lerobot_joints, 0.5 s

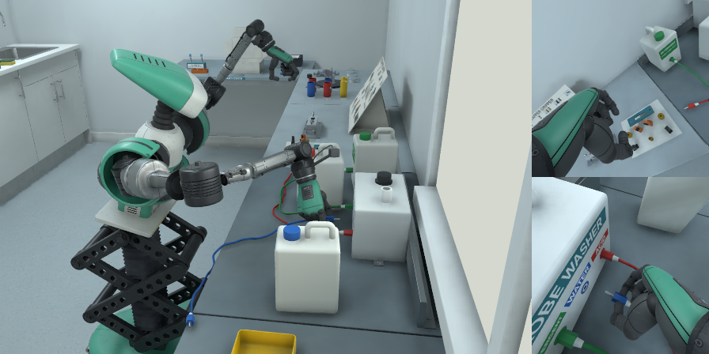R joints 120 37 -101 95 -106 92 -20, 629 -150 892, 42 31 -85, 0 -94 -34, 3, tips 19 34 106, 18 59 107, 7 45 61, -10 43 55, -22 43 50. L joints -3 95 71 101 95 -104 16, 419 438 1149, 0 0 -100, -100 -1 0, 18, tips 17 -24 106, 17 -70 108, 6 -44 74, -10 -40 66, -21 -39 59. Torso joints 137. Base. Camera 675 -1400 1600, -16 90 -41, 99 17 -2
{"right_j1.pos": 120.3, "right_j2.pos": 36.5, "right_j3.pos": -100.7, "right_j4.pos": 95.5, "right_j5.pos": -105.7, "right_j6.pos": 92.3, "right_j7.pos": -20.3, "right_grip.pos": 3, "right_thumb_x.pos": 19.2, "right_thumb_y.pos": 34.0, "right_thumb_z.pos": 105.7, "right_index_x.pos": 18.2, "right_index_y.pos": 59.0, "right_index_z.pos": 107.4, "right_middle_x.pos": 6.5, "right_middle_y.pos": 45.1, "right_middle_z.pos": 61.2, "right_ring_x.pos": -10.0, "right_ring_y.pos": 43.5, "right_ring_z.pos": 54.6, "right_little_x.pos": -22.2, "right_little_y.pos": 42.5, "right_little_z.pos": 49.9, "left_j1.pos": -2.6, "left_j2.pos": 95.0, "left_j3.pos": 70.5, "left_j4.pos": 100.5, "left_j5.pos": 95.2, "left_j6.pos": -104.1, "left_j7.pos": 15.8, "left_grip.pos": 19, "left_thumb_x.pos": 17.1, "left_thumb_y.pos": -23.8, "left_thumb_z.pos": 106.2, "left_index_x.pos": 16.8, "left_index_y.pos": -70.3, "left_index_z.pos": 107.6, "left_middle_x.pos": 6.4, "left_middle_y.pos": -43.5, "left_middle_z.pos": 74.3, "left_ring_x.pos": -10.1, "left_ring_y.pos": -39.8, "left_ring_z.pos": 66.1, "left_little_x.pos": -21.2, "left_little_y.pos": -39.5, "left_little_z.pos": 59.0, "t1.pos": 136.9, "forward.pos": 0.0, "left.pos": 0.0, "turn_left.pos": 0.0}

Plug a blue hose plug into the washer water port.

{"right_j1.pos": 119.5, "right_j2.pos": 32.1, "right_j3.pos": -99.5, "right_j4.pos": 83.6, "right_j5.pos": -101.5, "right_j6.pos": 91.7, "right_j7.pos": -35.3, "right_grip.pos": 0, "right_thumb_x.pos": 19.7, "right_thumb_y.pos": 44.3, "right_thumb_z.pos": 99.7, "right_index_x.pos": 19.9, "right_index_y.pos": 48.6, "right_index_z.pos": 102.2, "right_middle_x.pos": 6.5, "right_middle_y.pos": 44.8, "right_middle_z.pos": 61.4, "right_ring_x.pos": -10.2, "right_ring_y.pos": 43.6, "right_ring_z.pos": 54.0, "right_little_x.pos": -21.8, "right_little_y.pos": 42.6, "right_little_z.pos": 50.0, "left_j1.pos": -2.6, "left_j2.pos": 95.0, "left_j3.pos": 70.6, "left_j4.pos": 100.5, "left_j5.pos": 95.2, "left_j6.pos": -104.2, "left_j7.pos": 15.8, "left_grip.pos": 19, "left_thumb_x.pos": 17.0, "left_thumb_y.pos": -23.8, "left_thumb_z.pos": 106.2, "left_index_x.pos": 16.8, "left_index_y.pos": -70.1, "left_index_z.pos": 107.6, "left_middle_x.pos": 6.4, "left_middle_y.pos": -43.8, "left_middle_z.pos": 74.7, "left_ring_x.pos": -10.3, "left_ring_y.pos": -40.4, "left_ring_z.pos": 66.3, "left_little_x.pos": -20.9, "left_little_y.pos": -39.5, "left_little_z.pos": 59.1, "t1.pos": 137.0, "forward.pos": 0.0, "left.pos": 0.0, "turn_left.pos": 0.0}
